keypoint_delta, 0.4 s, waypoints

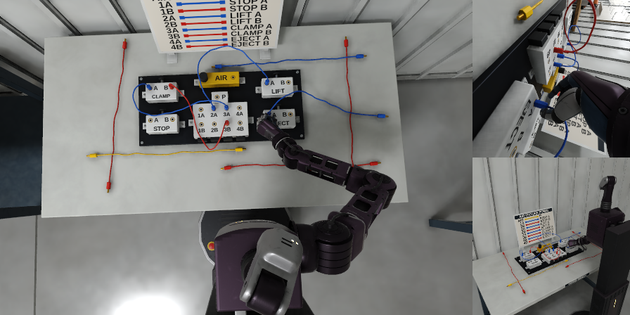R 105 1182 270, 16 59 79, -98 -3 21, 14, tips 13 21 104, 12 58 105, 5 37 62, -8 34 55, -18 33 49. Base. Camera 2113, -1 99 11, 100 1 0

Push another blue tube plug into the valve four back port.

R507416482508501496509501499t499499500i500500499m500500500r500500500l501500501 B500500500
